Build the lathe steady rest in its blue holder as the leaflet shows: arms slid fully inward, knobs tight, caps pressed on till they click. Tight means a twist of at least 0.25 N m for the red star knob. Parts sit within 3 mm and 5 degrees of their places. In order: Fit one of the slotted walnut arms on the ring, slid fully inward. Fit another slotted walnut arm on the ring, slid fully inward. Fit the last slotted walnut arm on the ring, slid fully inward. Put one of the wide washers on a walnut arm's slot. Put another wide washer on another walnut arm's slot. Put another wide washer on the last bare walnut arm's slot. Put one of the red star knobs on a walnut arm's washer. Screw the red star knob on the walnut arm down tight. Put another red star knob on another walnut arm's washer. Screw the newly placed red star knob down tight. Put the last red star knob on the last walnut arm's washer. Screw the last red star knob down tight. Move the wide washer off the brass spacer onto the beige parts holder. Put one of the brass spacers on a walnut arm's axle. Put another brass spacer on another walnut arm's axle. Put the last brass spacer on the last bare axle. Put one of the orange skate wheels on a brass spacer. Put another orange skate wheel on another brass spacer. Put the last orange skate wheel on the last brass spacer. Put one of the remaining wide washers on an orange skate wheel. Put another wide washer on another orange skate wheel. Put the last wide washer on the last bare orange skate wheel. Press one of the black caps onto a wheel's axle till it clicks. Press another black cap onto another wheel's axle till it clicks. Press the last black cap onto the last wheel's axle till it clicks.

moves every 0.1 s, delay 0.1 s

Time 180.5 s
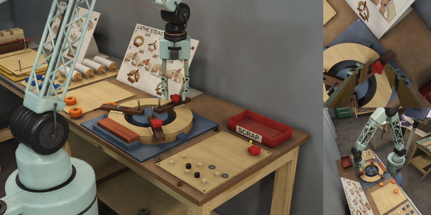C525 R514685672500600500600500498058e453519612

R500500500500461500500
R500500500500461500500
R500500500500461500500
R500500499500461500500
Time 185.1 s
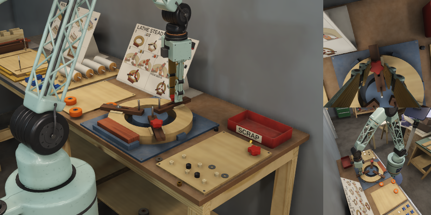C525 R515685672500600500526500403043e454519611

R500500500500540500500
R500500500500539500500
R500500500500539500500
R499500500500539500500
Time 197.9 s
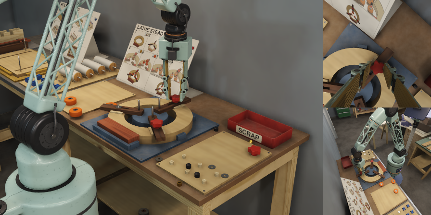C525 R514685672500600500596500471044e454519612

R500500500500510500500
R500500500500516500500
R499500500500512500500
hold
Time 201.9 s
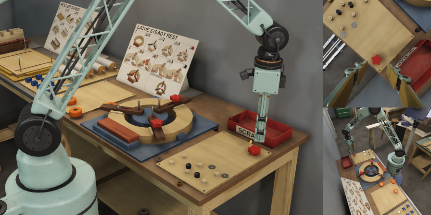C525 R586683587499600501521499598066e492529573

hold
hold
R499502501500497499500
R497505501500493499500
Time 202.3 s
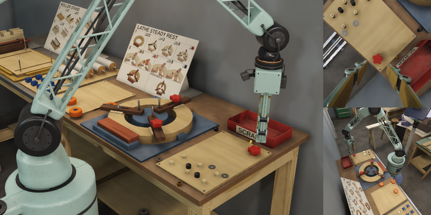C525 R586683587500600500521500598066e492529574

R495507501500490500500
R494508502500488500500
R495509502500487500500
R495509502499488500500
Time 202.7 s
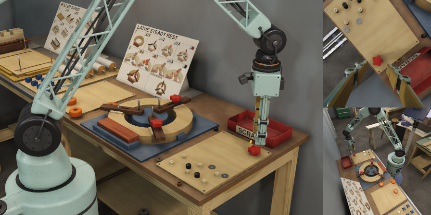C525 R584686588500600500507500600066e492529574

R496512501500490500500
R496514501500492500500
R498517501
R499518501
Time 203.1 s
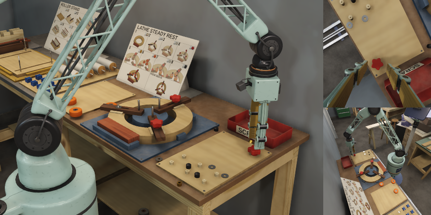C525 R582692588500600500490500600066e494531575

R500516500
R499512500
R499507500
R500502500
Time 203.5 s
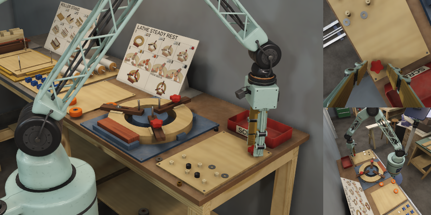C525 R582698589500600500491500600066e497533576

hold
R500499500500500500467
R500500500
hold
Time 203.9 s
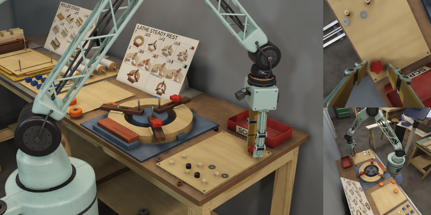C525 R582698589500600500491500600066e497533576

hold
hold
hold
R500498500
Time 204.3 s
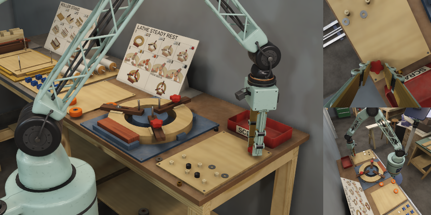C525 R582699589500600500491500600043e497533576

R500489500
R500479500
R500475500
R500479500
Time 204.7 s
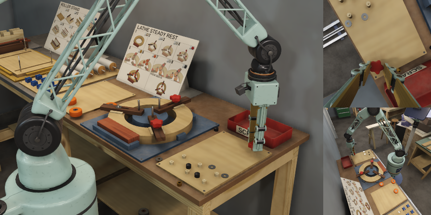C525 R582692589500600500491500600043e494531575

R500488500
hold
hold
R500500500
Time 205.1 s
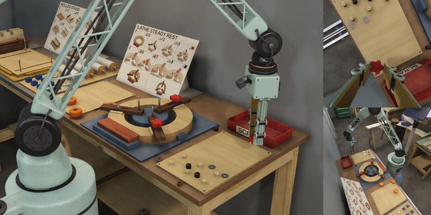C525 R582688589500600500491500600043e491529575

R500498500
R500489500500497500500
R498478501500493500500
R491467505500488500500
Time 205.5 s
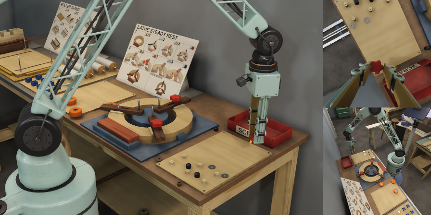C525 R582685589500600500487500599043e490528575

R483464510500484500500
R471471517500482500500
R461483522500482501500
R455492526500483502500
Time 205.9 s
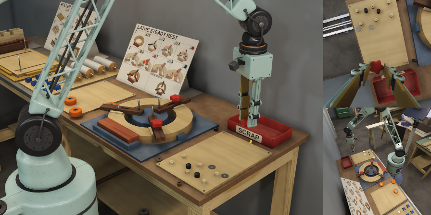C525 R572672594502600500464501593043e478521575

R452498528500483502500
R451500528500483502500
R451500528501484502500
R451500528501484503500
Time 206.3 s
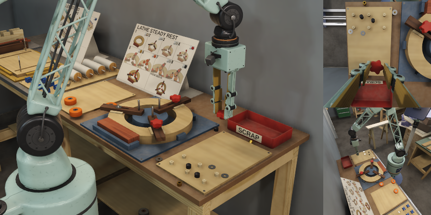C525 R549670608502600499439502579043e458513579

R451501528501484503500
R451501528501484502500
R450500529501484502500
R450500529501484503500
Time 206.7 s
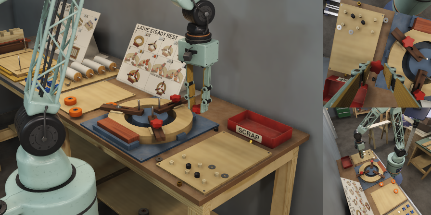C525 R530670618503600499423503564043e448510581

R451500528502484503500
R451500528502484503500
R451500528502484503500
R451501529501484503500
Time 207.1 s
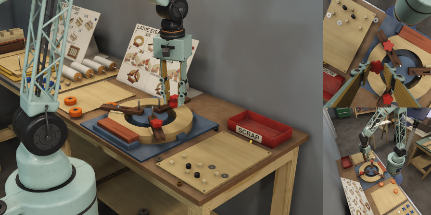C525 R509670631503600499410503543043e435507582

R451501528501484503500
R450500528502483503500
R451500528502483503500
R451500528502484504500
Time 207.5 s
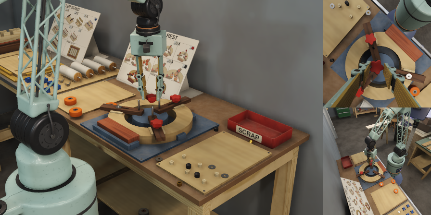C525 R487670643503600498402503519043e425505583

R451502529502484504500
R451503529502483504500
R453506527501483504500
R460515522501483504500
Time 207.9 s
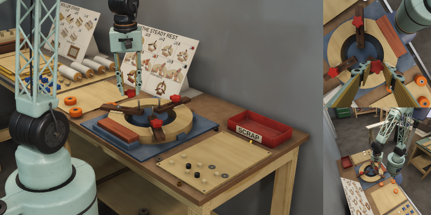C525 R464671656503600498400503491043e417505585

R470524517502484504500
R484526510502489503500
R495521503502495503500
R499512500
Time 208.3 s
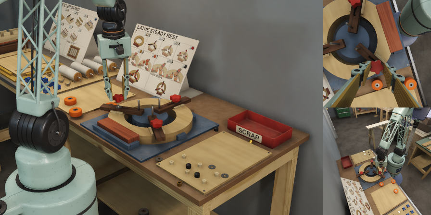C525 R455680661501600499403501474043e419506592

R501504500
hold
R501500500500500499500
hold
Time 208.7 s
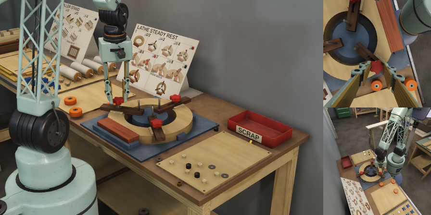C525 R456682661500600500403500474043e421507594

hold
R500504499
R500506498
R500505499
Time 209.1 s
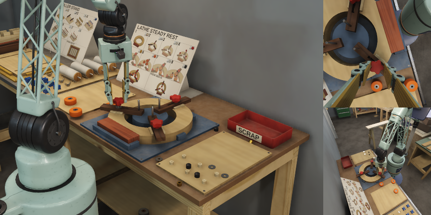C525 R456683661500600500404500474043e421507595

hold
hold
R501500500500516500500
R501500501500533500500
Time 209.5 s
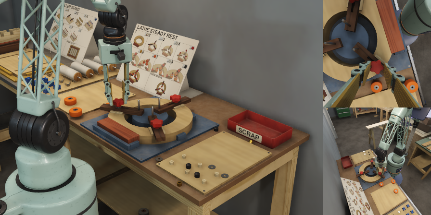C525 R456684661500600500403500477043e421507595

R501501501500539500500
R501501501500540500500
R501500501500540500500
R501500500500540500500
